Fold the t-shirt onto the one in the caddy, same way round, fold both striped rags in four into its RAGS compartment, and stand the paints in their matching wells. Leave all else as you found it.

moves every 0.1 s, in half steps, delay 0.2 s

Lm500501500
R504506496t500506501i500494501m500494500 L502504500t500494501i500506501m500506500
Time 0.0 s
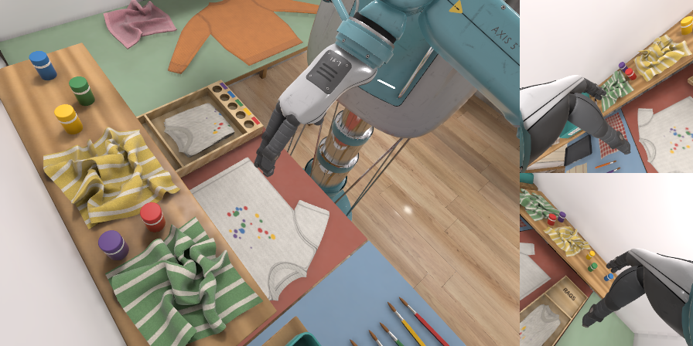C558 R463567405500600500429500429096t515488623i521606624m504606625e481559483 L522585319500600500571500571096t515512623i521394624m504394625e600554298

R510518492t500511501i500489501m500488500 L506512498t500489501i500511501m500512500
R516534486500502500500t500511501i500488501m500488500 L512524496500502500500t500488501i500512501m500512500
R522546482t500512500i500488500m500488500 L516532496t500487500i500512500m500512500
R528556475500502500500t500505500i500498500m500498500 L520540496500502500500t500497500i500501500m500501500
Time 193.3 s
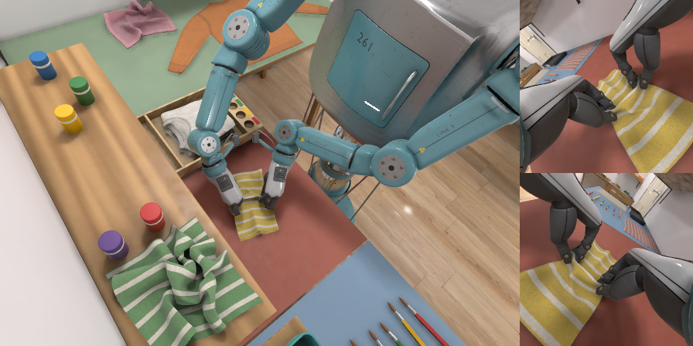C558 R508710354517598506544498410000t515538625i522552626m505556623e508620423 L528710359482598499501502600001t516461625i523447626m505442624e594637348

hold
hold
L504510500
hold
L506508500
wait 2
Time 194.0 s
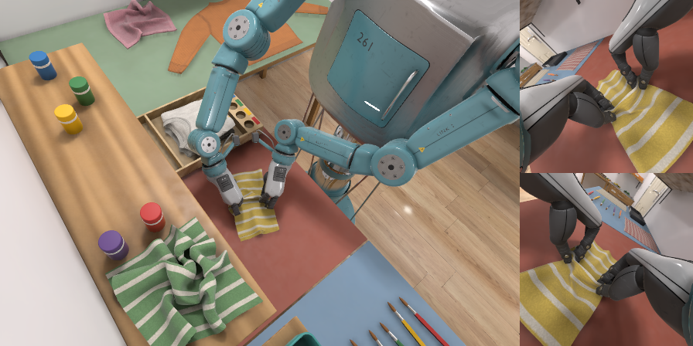C558 R508710354517598506544498410000t515538625i522552626m505556623e508620423 L528710359482598498501502600001t515460624i521447626m504443624e594637348

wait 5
R498504502
hold
hold
R496506502
hold
hold
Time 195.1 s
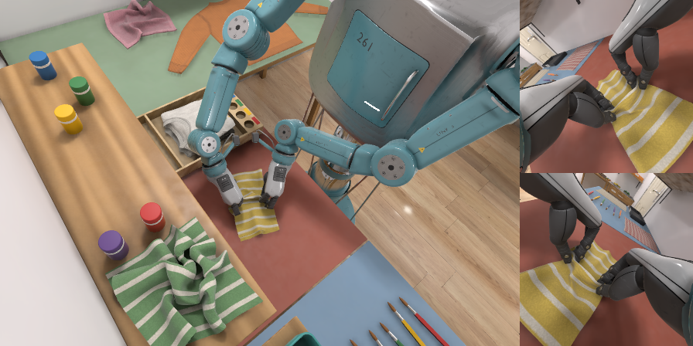C558 R508710354517598506544498410000t515538625i522552626m505556623e508620423 L528710359482598498501502600001t515460624i521447626m504443624e594637348

hold
R498500502 L506502498
R498492502 L506496498
R496482502 L504484500
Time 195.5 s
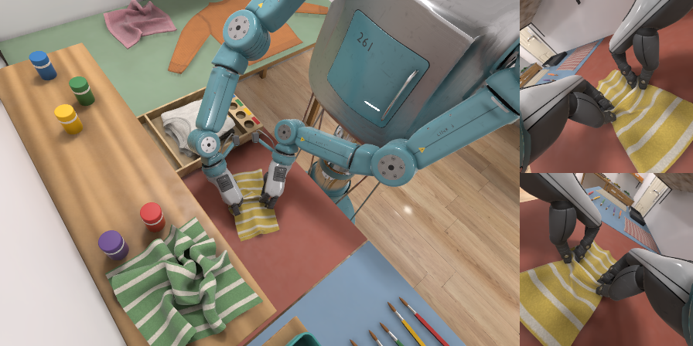C558 R508710354517598506544498410000t515538625i522552626m505556623e508620422 L528710359482598498501502600001t515460624i521446626m504443624e594637348

R496472502 L502474500i498523489e496494484
R496466502 L502470500e490490476
R496464500 L502466500e492492478
R496464500 L502466500e498496482
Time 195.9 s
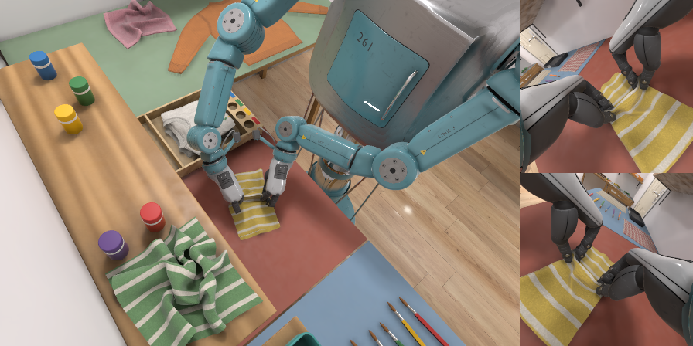C558 R508706354517598506544498410000t515539625i522552626m505556623e505619426 L529706359482598499501502600000t515460624i521446626m505444624e594637346

R496464500 L502466500500498498500
R496464500 L502466500
R496464500 L502466500
R496466500 L502468500
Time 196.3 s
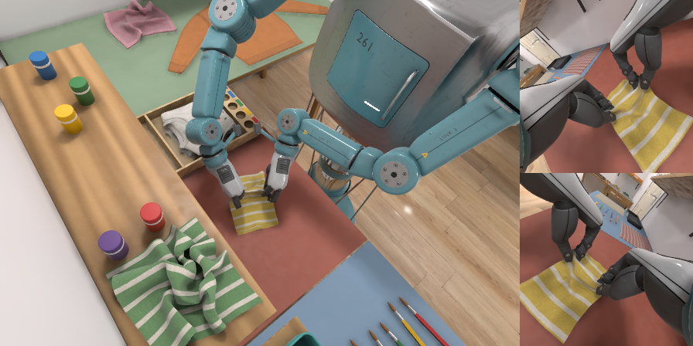C558 R508698354517598506544498410000t515539625i522552626m505556623e499614430 L529698359483598499500502600000t515460624i521446626m505444624e593636342

R496466500 L502470500
R494468502500500502500 L502470500
R494468500 L502470500
R494468500498502502500e482474508 L502472498
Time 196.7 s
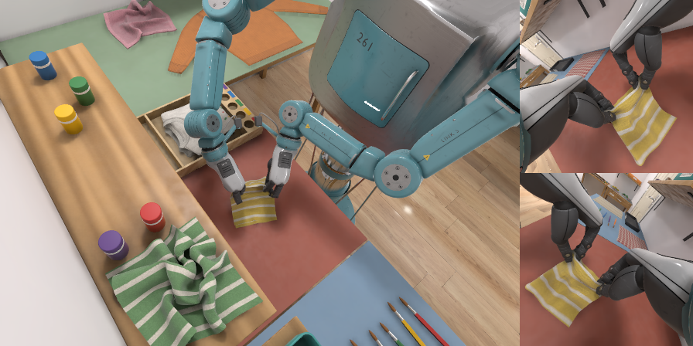C558 R508691354517598506544498410000t515539625i522552626m505556623e495610432 L529691359483599498500502600000t515460624i521446626m505444624e593635340

R494470500498504500500 L502472498500502498500
R492472502498510500500 L502474498498510500500
R494472504498514500500 L502474498496514500500
R492470504496516500500 L502474498496516500500
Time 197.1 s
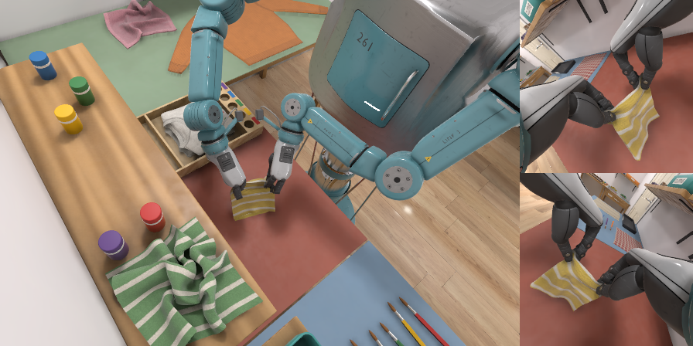C558 R508685354517598505542498409000t515539625i522552626m505556623e492605434 L529685358483599499501502600000t515460624i521446626m505444624e593634338

R492470504496518500500 L500474496496518500500
R492472506496518500500 L500476494496518500500
R492474506496518500500 L500476494496518500500
R492474508496518500500 L498476492496518500500
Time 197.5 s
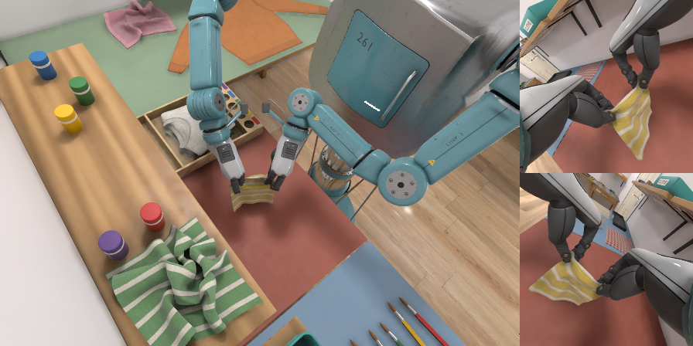C558 R507679355517599501531495405000t515539625i522552626m505556623e489600439 L529679358482598498514505599000t515460624i521446626m505444624e593633334

R492474508496518500500e484462516 L498478490496518500500
R492476508496518500500 L498478492496518500500
R492478510496518498500 L498478490496518500500
R492478510496518498500 L498480492498518500500
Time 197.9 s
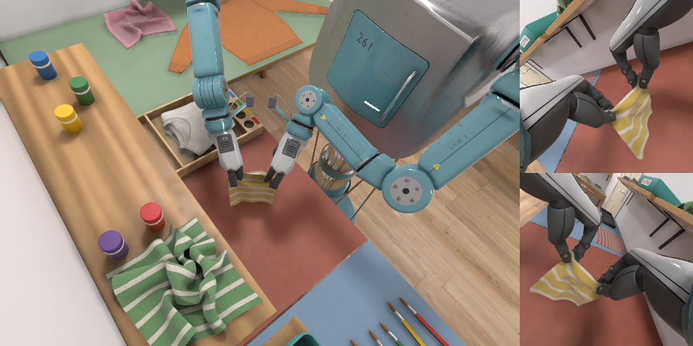C558 R506674356517598496518493402000t515539625i522552626m505556623e486594443 L528674356481598497526508596000t515460624i521446627m505444624e593631329

R492480508498516500500e494480516 L498484492498516500500
R494486506498512500500e496488514 L498488492498512500500
R494490506498508500500 L500492492498508500500
L500496496
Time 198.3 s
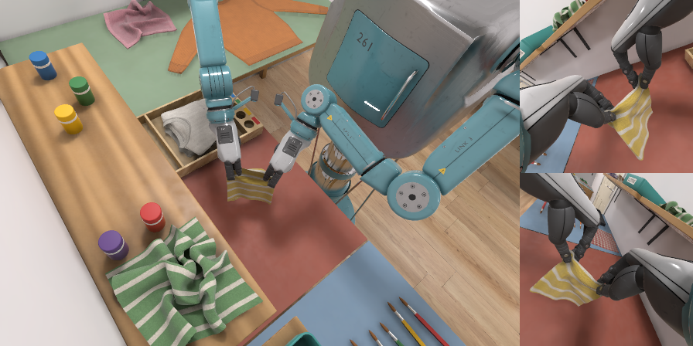C558 R506670358517598492506490401000t515539625i522552626m505556623e484589446 L527670355480598498537509592000t515460624i521446627m505444624e593629324

hold
hold
hold
hold
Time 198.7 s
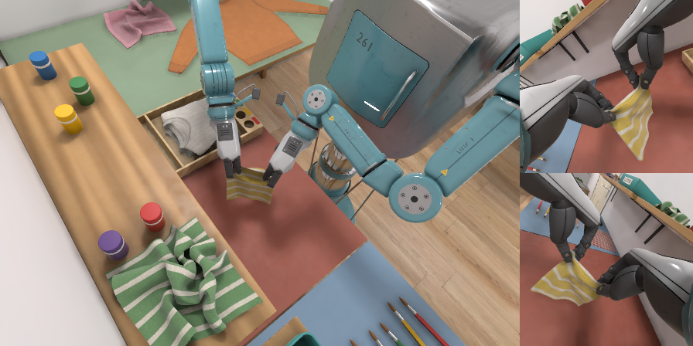C558 R505669358517598490504490401000t515539625i522552626m505556623e484589448 L527669354480598498540510591000t515460624i521446627m505444624e593628322

hold
hold
hold
hold
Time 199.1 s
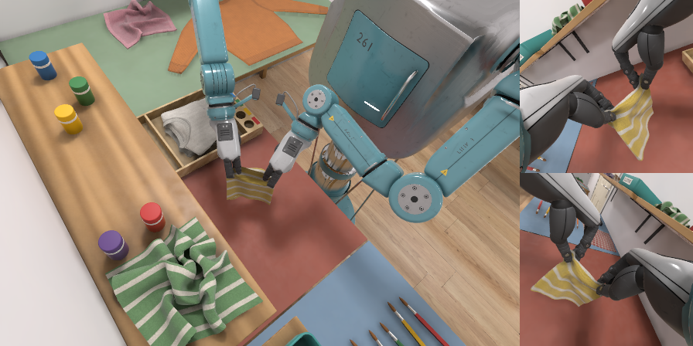C558 R505669358517598490504490401000t515539625i522552626m505556623e484589448 L527669354480598498540510591000t515460624i521446627m505444624e593628322

hold
hold
B500496499
B501487497
B503475494
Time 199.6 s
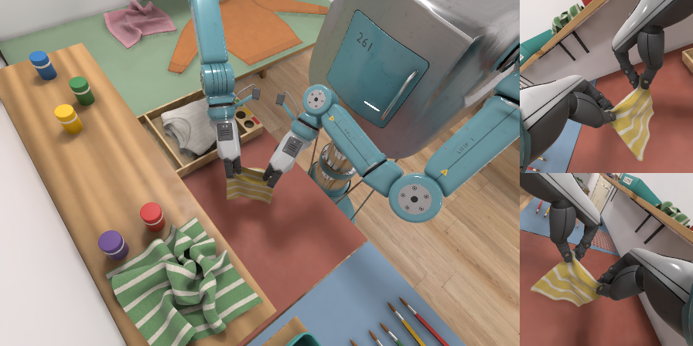C558 R505669358517598490504490401000t515539625i522552626m505556623e484589448 L527669354480598498540510591000t515460624i521446627m505444624e593628322

B505462491
B506452488
B507445486
B507441485
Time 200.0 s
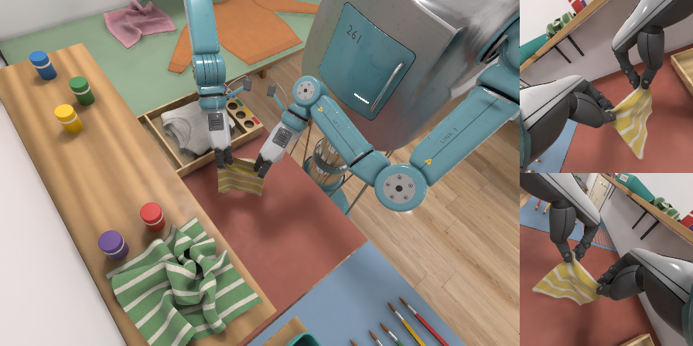C558 R498669367517598490502490401000t515539625i522552626m505556623e477589458 L519669362480598498541510591000t515460624i521446627m505444624e585628330

B507440485
B506443486
B505449488
B505458490
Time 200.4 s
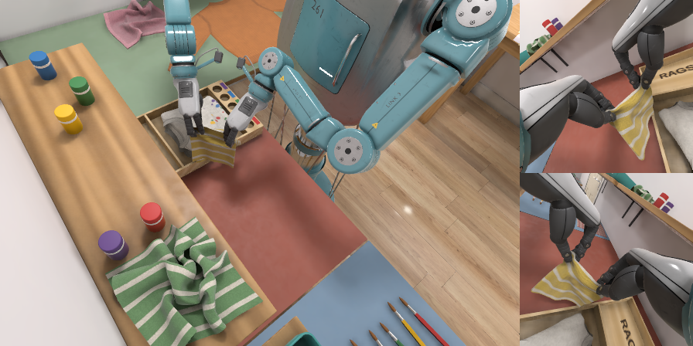C558 R478669391517598489498490401000t515539625i522552626m505556623e462589482 L499669386480598499545510589000t515460624i521446627m505444624e563628350

B504469492
B502481495
hold
hold
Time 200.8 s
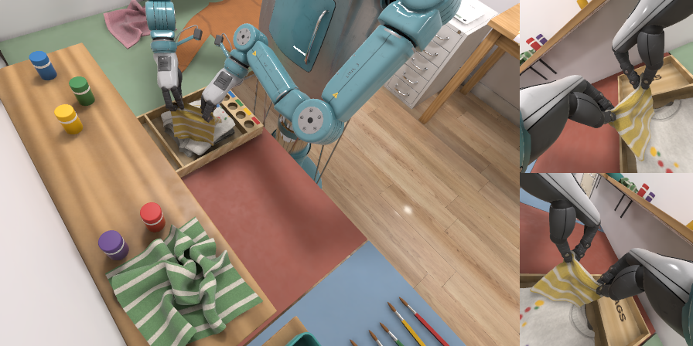C558 R463669410516598489494489401000t515539625i522552626m505556623e451589501 L484669404480598499548510587000t515460624i521446627m505444624e548628366

hold
hold
hold
hold
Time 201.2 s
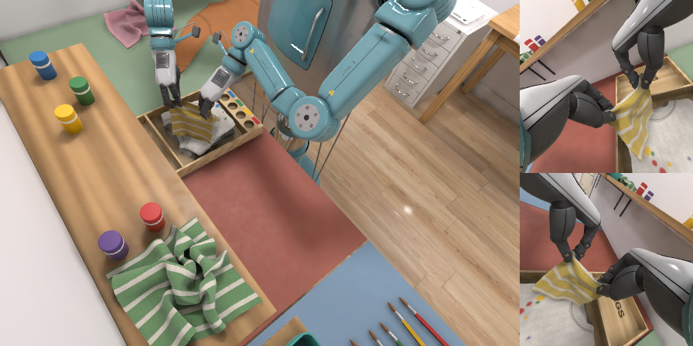C558 R463669411516598489494490401000t515539625i522552626m505556623e450589503 L484669405480598500548510587000t515460624i521446627m505444624e547628367

hold
hold
hold
R500500500500500500500 L500500500
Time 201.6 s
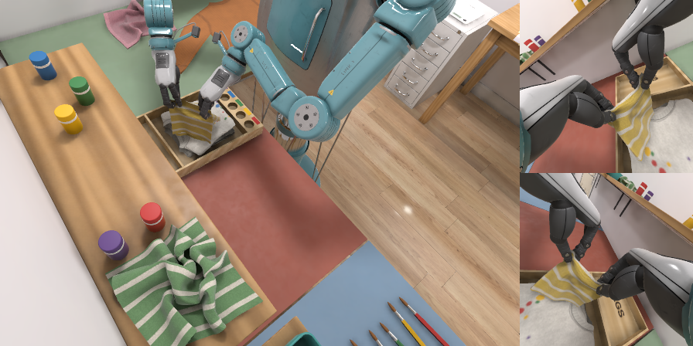C558 R463669411516598489494490401000t515539625i522552626m505556623e450589503 L484669405480598500549510587000t515460624i521446627m505444624e547628367

hold
hold
hold
hold
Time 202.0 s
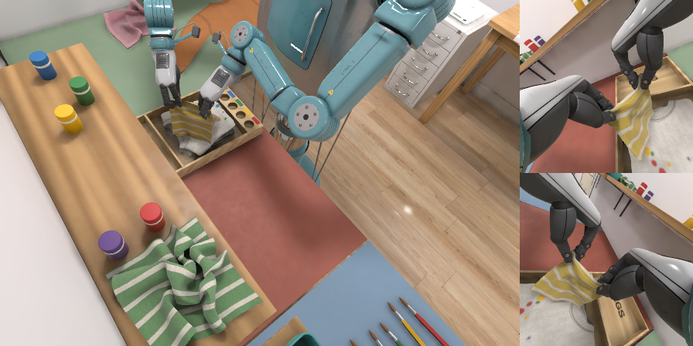C558 R463669411516598489494490401000t515539625i522552626m505556623e450589503 L484669405480598500549510587000t515460624i521446627m505444624e546628367

hold
hold
hold
hold
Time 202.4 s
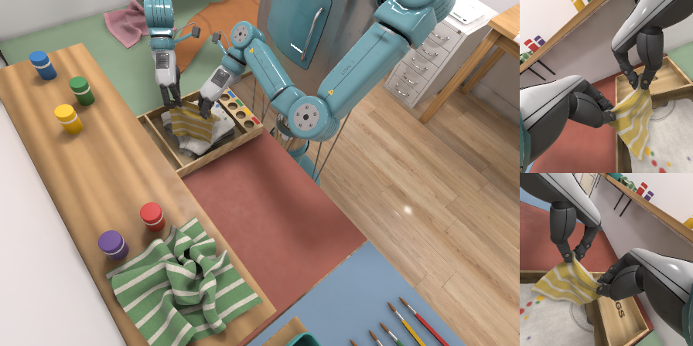C558 R463669411516598489494490401000t515539625i522552626m505556623e450589503 L484669405480598500549510587000t515460624i521446627m505444624e546628367

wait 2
R494500502498502500500 L496500498500502502500
R492500502496506502500 L492500496498506502500
R488500500496510502500 L488500492496510504500
R486502500494512502500 L484502488494512504500
R484502498492512502500 L480502486494514506500
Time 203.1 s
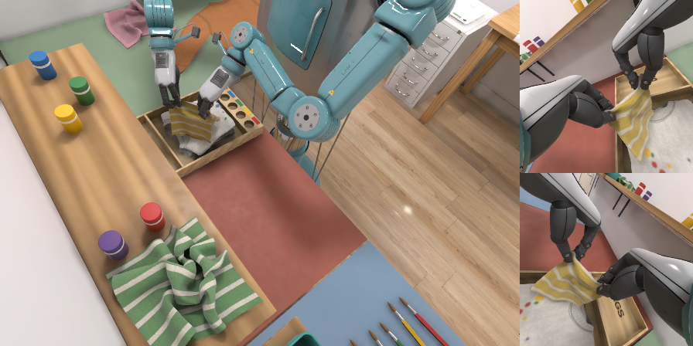C558 R462669411516598487493488401000t515539625i522552626m505556623e450590504 L483669405480598500550511586000t515460624i521446627m505444624e546628366

R484502498492514502500 L476502484492514506500
R482502496490516502500 L474502485492516506500
R480502496490516502500 L474502483494516506500
R480502496490516502500 L474502483494516506500
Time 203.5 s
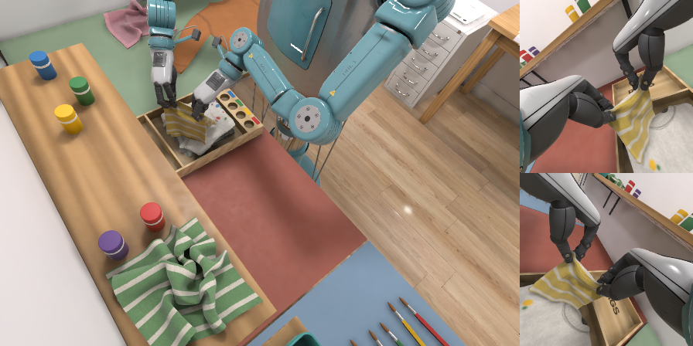C558 R459669411513597481483483403000t515539625i522552626m505556623e453596509 L479669402476597497557517580000t515460624i521446627m505444624e546626363

R480504494492516502500 L474504485492516508500e498484480
R480504494492516502500 L476504484492516508500
R480504494490514504500 L474502483494516506500
R480504494490514504500 L474504483494516506500
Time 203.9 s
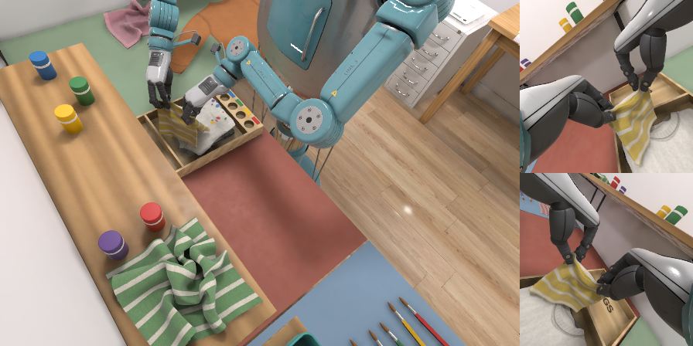C558 R455670409509596473472477407000t515539625i522552626m504556623e457604512 L473670399471596495566523572000t515460624i521446627m505444624e546623360

R480504492492516502500 L474504483494516506500
R480504492492516502500 L474504483492516506500
R478504492490516502500 L474502483492516506500
R478504490492514504500 L472504483496512506500
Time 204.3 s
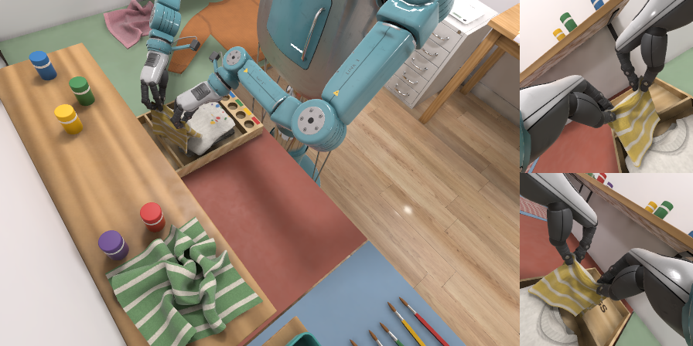C558 R450671408504594466463470412000t515539625i522552626m504556624e461611514 L467671395466594495572530562000t515460624i521446627m505444624e546621356

R478504490494512504500 L472504483496510506500e494486490
R476506490494510504500 L470504481496510506500
R476506488494508502500 L470506481498510504500t503472487
R474506489496508502500 L470506481498510504500
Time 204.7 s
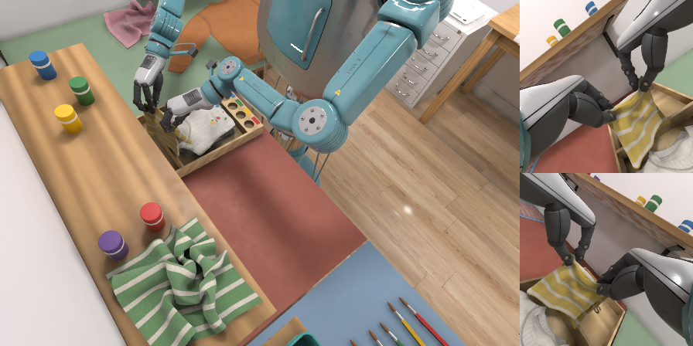C558 R445671406498592461455465418000t515539625i522552626m504556624e465617514 L461672391461592494576536554000t515460624i521446627m505444624e546619354

R474508489496510504500 L470506481498510504500
R474508487496510504500 L468506481498508506500
R474506485496510504500 L468506481498508506500
R472506485496510504500 L468506481498510504500e490490500
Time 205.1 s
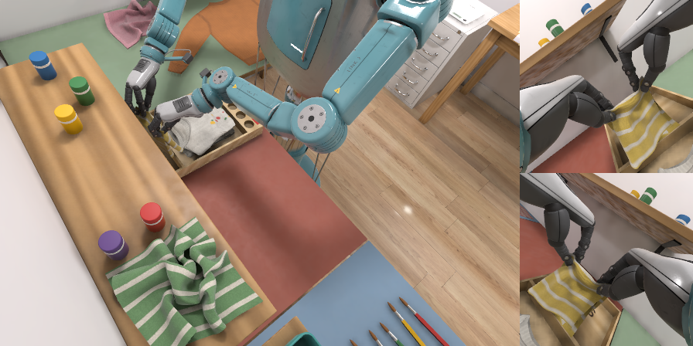C558 R439673403494591458450461423000t515539625i522552626m504556624e468621511 L454673387458591495579539547000t515460624i521446627m505444624e545617353

R472508485496508504500 L468506479496510504500e488488500
R472506485494508502500 L468506479496508506500e490492502
R472506485494510502500 L470506481498508506500
R472506483 L470506479498506504500
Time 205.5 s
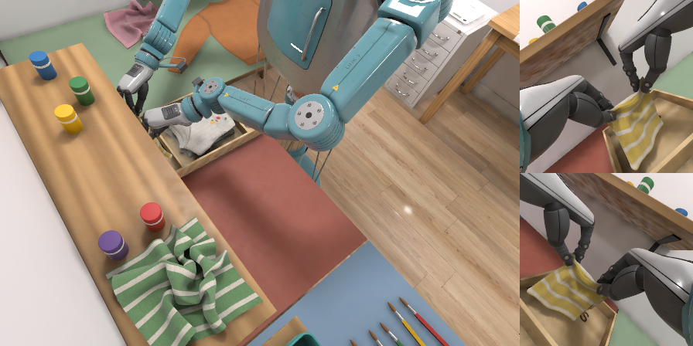C558 R433674399488589456446457427000t515539625i522552626m504556624e470624506 L447674383455589496581543541000t515460624i521446627m505444624e543615353

R472504481498504502500 L470504479498504502500
R470504479 L470504479
R472504479 L470504479
R472504479500500502500 L470504477
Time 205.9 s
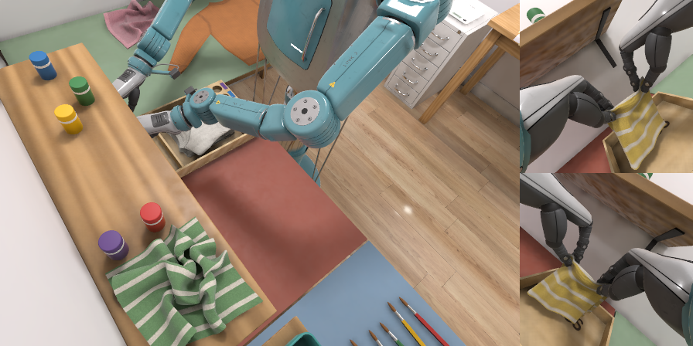C558 R428675396486588454443455431000t515539625i522552626m504556624e472626500 L441675379452588497581546537000t515460624i521446627m505444624e540615355

R470504479 L470504477500500502500
R470504479 L472504477
R470502477498500500500 L472504479
R472504479 L474504479
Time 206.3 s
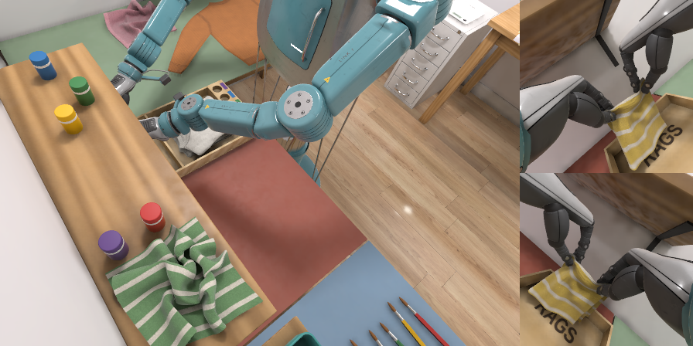C558 R421677391484587454443454432000t515539625i522552626m504556624e470624492 L433676374451587497581546537000t515460624i521446627m505444624e537614358

R476502480 L478502480
R480502484 L482502484e484492516
R486502488500500502500 L488500488
R492500494 L494500494
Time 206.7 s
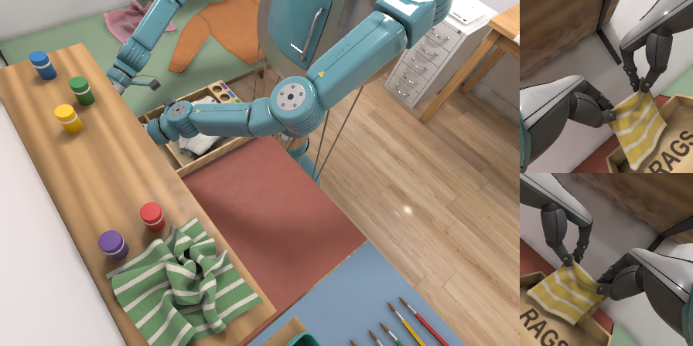C558 R415677386485587453443453432000t514539625i522552626m504556624e468620483 L428677369451587497581546537000t515460624i521446627m505444624e534614363

hold
R500500500
hold
hold
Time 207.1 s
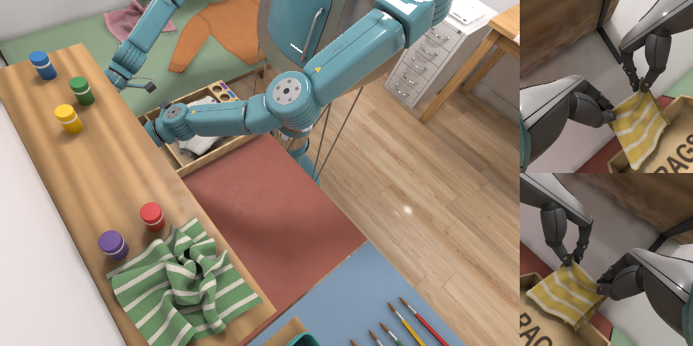C558 R413677385484587453444453432000t514539625i522552626m504556624e468618480 L426677368451587497581546537000t515460624i521446627m505444624e532613365

hold
hold
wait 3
R500504500500502500500 L496504498498502502500
R500508500498506500500 L494508494498506504500
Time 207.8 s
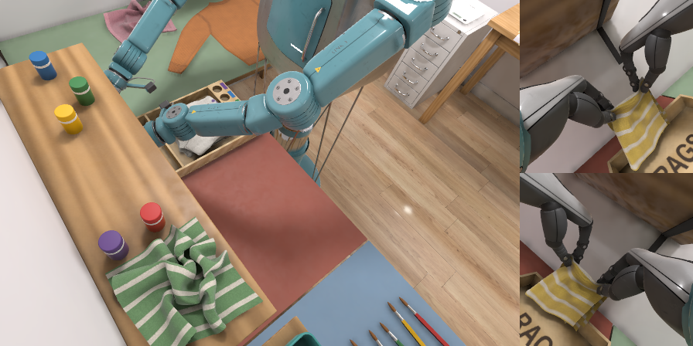C558 R413678385484587453444453432000t514539625i522552626m504556624e468618480 L426678368451587497581546537000t515460624i521446627m505444624e532613365

R502512498498508502500 L492510494500508504500
R502516500498510502500 L492514494500508504500
R502516498498510502500 L494516496498510506500
R502520500498510502500 L498520498498512504500
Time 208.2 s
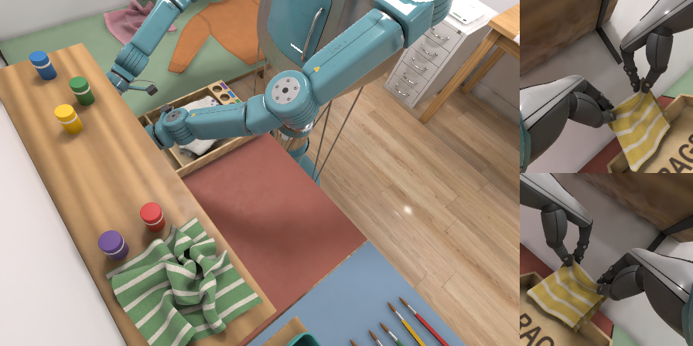C558 R413679384482586453442452434000t514539625i522552626m504556624e470621479 L425679367449586498581548534000t515460624i521446627m505444624e531614367

R504520502498508502500 L504520498498508500500
R508518506 L506520504
R510516508 L510516508500500500500
R510514510502500500500 L514514512500498498500
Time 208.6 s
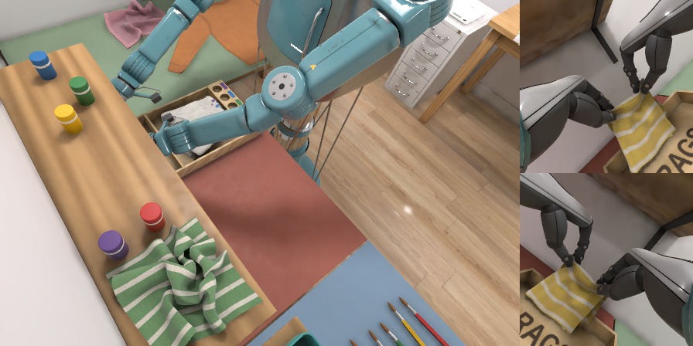C558 R413683384478586453438450439000t514539625i522552626m504556624e477626476 L424683366448585501582550527000t515460624i521446627m505444624e530617373

R514514512502498498500 L516512512
R514512512 L516512512500498498500
R514512512502498498500 L516512512502498498500
R512512510502498498500 L514512512502498498500
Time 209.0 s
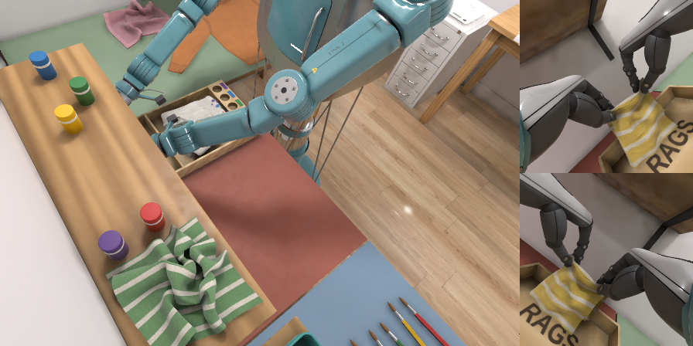C558 R416686386478586454438451439000t514539625i522552626m504556624e479628477 L427686368448586500582550528000t515460624i521446627m505444624e532619373

R512512510502496498500 L514512510500498498500
R514512510 L514512510500498498500
R514512510500496498500 L516512512500496498500
R512512512502496498500 L516512512502496498500
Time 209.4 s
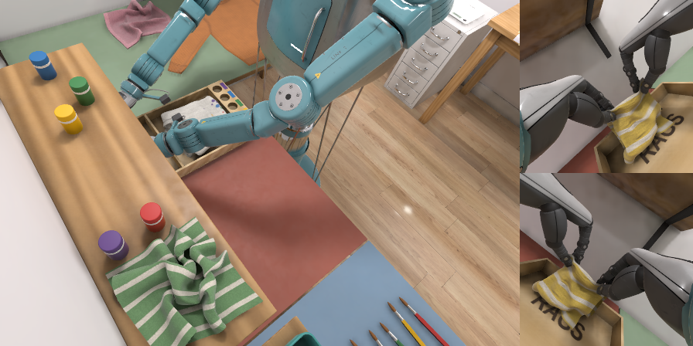C558 R419689389480587455439453437000t514539625i522552626m504556624e479629481 L430689371450586500582548530000t515460624i521446627m505444624e535621371

R510510510 L516512512
R512512510502498500500 L514512510500498498500
R512512510502498500500 L514512510500496498500
R512512510502496498500 L514512512
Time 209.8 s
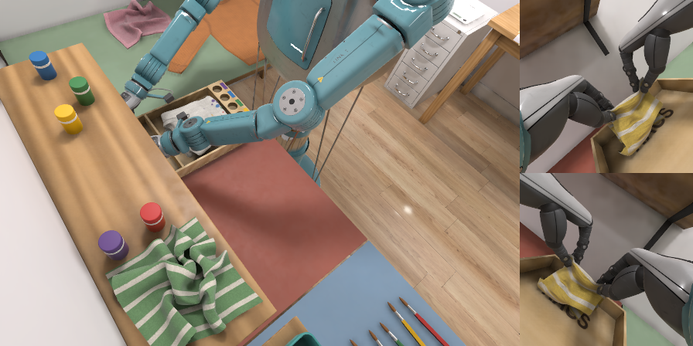C558 R422691391482587455440454435000t514539625i522552626m504556624e480631483 L434691373451587500582547532000t515460624i521446627m505444624e537622370

R512514510 L514512512
R512514510 L512512510500498498500
R514514510500498500500 L514514510
R512514510 L514516512502498498500
